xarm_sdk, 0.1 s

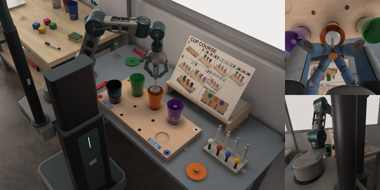R -285 -416 231, 0 0 -100, 63 -78 0, 16, tips 0 -17 156, 17 0 156, 0 18 156, -18 0 156. Base. Camera -1179 443 1226, 56 -48 -68, -65 -76 0
arm.set_servo_cartesian([-285.0, -416.0, 231.5, -179.9, -0.1, 38.8])
arm.set_gripper_position(86)
arm.move_thumb(0.0, -16.9, 155.9)
arm.move_index(17.5, 0.0, 156.0)
arm.move_middle(0.0, 18.2, 156.2)
arm.move_ring(-17.7, 0.0, 155.9)
base.move(0.0, 0.0, 0.0)

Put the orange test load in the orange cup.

arm.set_servo_cartesian([-285.1, -416.1, 201.4, -179.9, -0.1, 38.8])
arm.set_gripper_position(6)
arm.move_thumb(0.0, -6.8, 151.0)
arm.move_index(1.6, 2.0, 148.1)
arm.move_middle(0.0, -2.7, 144.2)
arm.move_ring(-1.7, 2.0, 147.9)
